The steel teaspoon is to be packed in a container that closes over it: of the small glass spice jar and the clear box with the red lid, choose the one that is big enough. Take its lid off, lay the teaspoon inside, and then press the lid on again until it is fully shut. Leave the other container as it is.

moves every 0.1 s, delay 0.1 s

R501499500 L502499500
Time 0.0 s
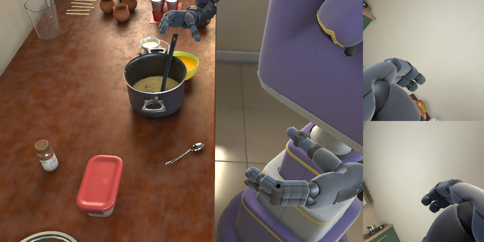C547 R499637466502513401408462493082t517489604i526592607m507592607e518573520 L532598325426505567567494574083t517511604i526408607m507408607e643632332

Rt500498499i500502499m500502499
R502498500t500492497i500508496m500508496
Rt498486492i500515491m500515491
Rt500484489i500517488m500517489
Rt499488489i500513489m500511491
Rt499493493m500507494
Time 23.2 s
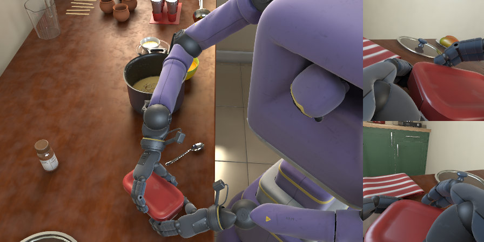C547 R484697368535582454429491430082t519485602i526593606m507593606e505654475 L491707362438547563571500570083t517510604i526409607m507409607e604665332

Rt497514503i500481502m500490502 L496499506i500502500m500502500
R502503500t496514503i500480502 L498499503
Rt496515503i500479502m500489502 Li500502500
Rt496517503
Rt496518504i500478502m500488502 Lt500497500i500501500m500503500
Lt500495500i500499500m500505500
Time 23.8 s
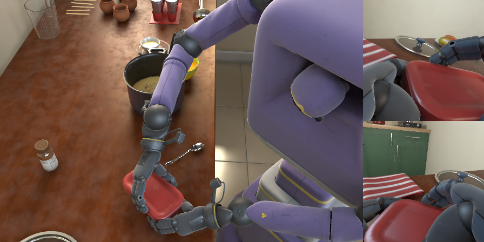C547 R484697368535582454429490430082t520485602i526593606m507593606e505654475 L489707364438547563571500570080t517507605i526411607m507411607e602665334

Lt500495500
Lt500495500i500499500m500505500
Lt500499500
hold
Rt495518504m500489502 Lt500495501i500503501m500502501
Lt500480501i500513501m500507501
Lt501467498i500523500m500513501
Rt495517503i501479502m501490502 Lt502462495i500528498m500515500
Rt495516503i501480502m501490502
Rt495515503m501490502 Lm500514501
Rm501490502 Li500526499
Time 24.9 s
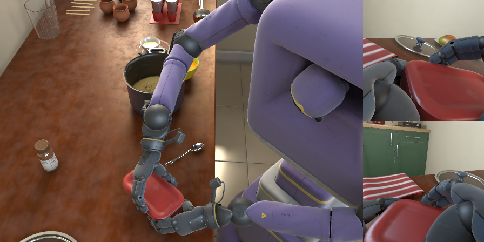C547 R484697368535581454429491430082t518484602i526593606m507593606e505654475 L489707364438547563571499570070t517500606i526413607m507414607e602665334

Rt494514503m501490502 Lt502466497i500524500m500513501
Lt502470498i500521500m500511501
Lt502472498i500520500
Lt502473499i500519500m500510501
Lt502471498i500520500m500511501
Rt494513503i501480503m501490502 Lt502473499
Lt502469498i500522500m500512501
Li500523500
Rt494513503i501481503m501491502 Lt503468497
Rt494512503i501481503m501491502 Lt503467497
Rt495510502i501484502m501493501
Rt498504501i500494501m500497500
Rt500499500i500501500m500501500
Rt500497498i500502499m500502499
Rt499496497i500504497m500504497
Rt498496497i500506496m500506496
Rt496497498m500506496
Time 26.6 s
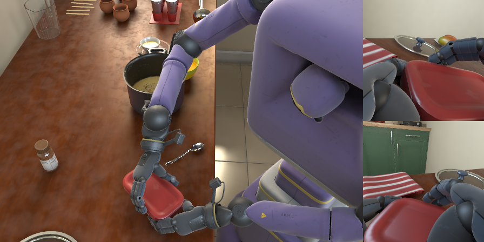C547 R484698368535582454429492430082t520479599i526597604m507597604e505654475 L489707364438547563571500570070t516499606i526413607m507414607e602665334

Rm500503498
Rt496500499
Rt496501500
Rt497502500i500499500
hold
Rt498500499i500496502m500496502
Rt499499500i500495503m500495503
hold
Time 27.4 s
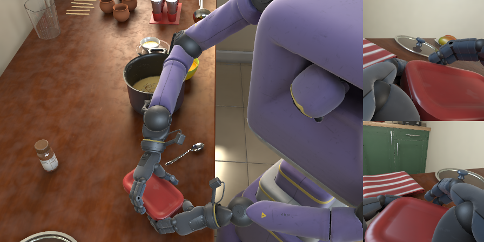C547 R484698368535582454429492430082t517478597i526599602m507599602e506655475 L489707364438547563571500570070t517499606i526413607m507414607e602665334

Rt499500500i500496503m500496503
Ri500495503m500501500
Rt499503502i500498501m500499500
Rt499515507i500488502m500494501
Rt500527509i500479502m500489502
Rt500532508i500474502m500487502
hold
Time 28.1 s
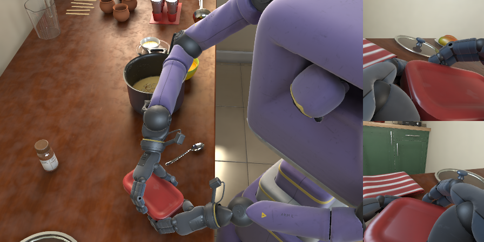C547 R484698368535582454429491430082t518482601i526594605m507594605e505654475 L489707364438547563571500570070t516499606i526413607m507414607e602665334

Rt498531505i500473501m500486502 Lt504468498
hold
Ri500472502m500485503
Lt504467497i500524499m500513501
Lt504466496i500525499
Rt497527504 Lt504465496i500526499m500514501
Rt496525504m500485503 Li500525499
Rt496523504i500471502m500486503
Rt495522503i500473502 Lt504467497i500524499m500513501
Rt495519503i500475502m501487502
Rt495517503m501488502
R501500498498500500500t494516503i500476503
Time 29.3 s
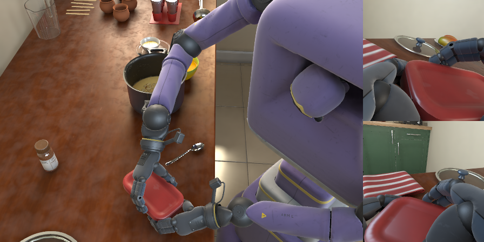C547 R484698368536582455429493430082t519486603i526595605m507595605e505654475 L489707364438547563571500570070t517499606i526413607m507413607e602665334

R501499498497501499500t494515503m501488503
R501497499497501499500m501488503
R501495499497501499500t494514503m501488503
R501493499497500499500m501488502
R502489499498500500500t496513502i501478502m501489502
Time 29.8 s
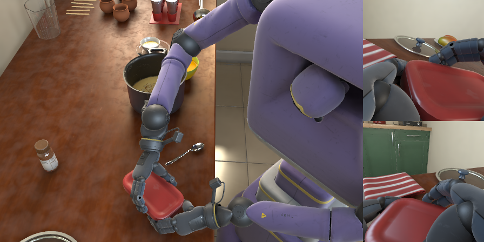C547 R484697368538580453429493430082t517485602i526595605m507595605e505654476 L489707364438547563571500570070t517499606i526413607m507413607e602665334

R501487499499500502500t496513503m501490502
R501488500501500502500m501489502
R501489500502501502500t497514503i501477503
R501491500502501502500i500476502m501487502
R502494500501500502500t498515503m501487502
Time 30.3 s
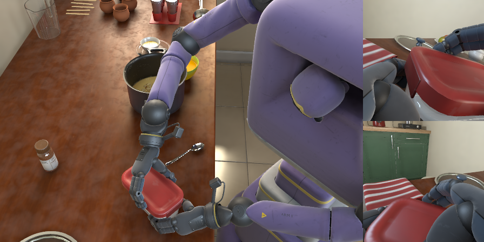C547 R484692368536580453429491430082t516484602i526594605m507594605e504653476 L489707364438547563571500570070t517499606i526413607m507414607e602665334

R502496500501499501500
hold
R501498500500500500500t498516503i500475502m500486502
Rt498517503i500474502
Lt502472498i500520500m500511501
R499498500500501500500i500473502m500485502 Lt501488501i500508501m500505501
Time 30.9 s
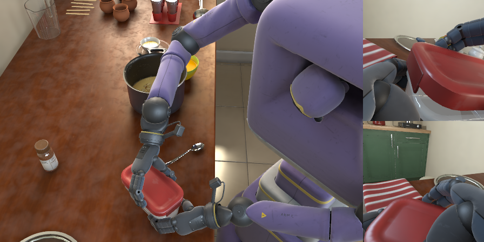C547 R484690368536582454429491430082t517485602i526594605m507594605e504652476 L489707364438547563571500570070t517499606i526413607m507414607e602665334

R494496501500503500500 Lt500501500i500499500m500499500
R486495502499505500500 Lt500503500i500497500m500497500
R479495503499508500500 Lt500504500i500495500m500495500
R470495503499511500500 Lt501510498
R465497503499512499500 Lt500509498m500498500
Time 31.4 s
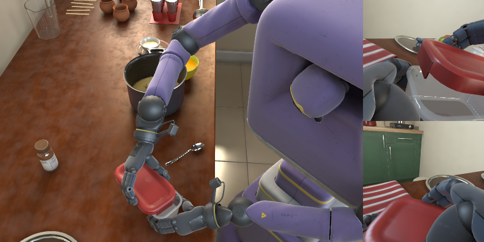C547 R476689369531581450423491437082t517485602i526594605m507594605e504652476 L489707364438547563571500570080t517505605i526409607m507409607e602665334

R462499504499513499500 Lt500505499
R460500504499513500500
R461502504498513500500 L504498497
R461502504498514499500 L508497493
R464505504499514499500i500472502 L512495488e509498482
